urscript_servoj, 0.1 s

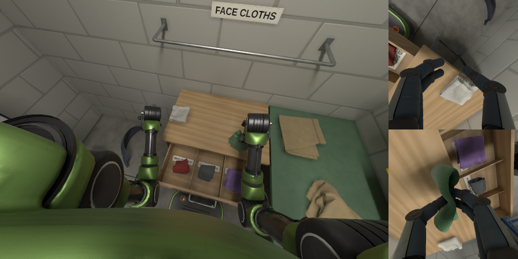R joints -12 4 125 -16 -98 -156, 471 -159 972, -10 4 -99, -95 31 11, 5, tips 0 -17 145, 12 5 148, -12 5 147. L joints 13 -2 116 -20 -68 -156, 509 364 907, 13 10 -99, 78 60 17, 34, tips 0 26 146, 12 -25 147, -12 -25 147. Torso joints 648. Base. Head 14 60. Camera 98 17 1637, 48 12 -87, 24 -97 0
servoj([-0.2132, 0.0618, 2.1814, -0.2851, -1.7095, -2.7281]) # right
rq_move(245) # right
set_thumb([0.000, -0.017, 0.145]) # right
set_index([0.012, 0.005, 0.148]) # right
set_middle([-0.012, 0.005, 0.147]) # right
servoj([0.2253, -0.0430, 2.0260, -0.3482, -1.1842, -2.7143]) # left
rq_move(186) # left
set_thumb([0.000, 0.026, 0.146]) # left
set_index([0.012, -0.025, 0.147]) # left
set_middle([-0.012, -0.025, 0.147]) # left
set_torso([0.648])
set_base([0.000, 0.000, 0.0000])
set_head([0.2434, 1.0464])

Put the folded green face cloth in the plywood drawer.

servoj([-0.1254, -0.0132, 2.2610, -0.2461, -1.7331, -2.7678]) # right
rq_move(255) # right
set_thumb([0.000, 0.004, 0.136]) # right
set_index([0.012, -0.013, 0.139]) # right
set_middle([-0.012, -0.011, 0.139]) # right
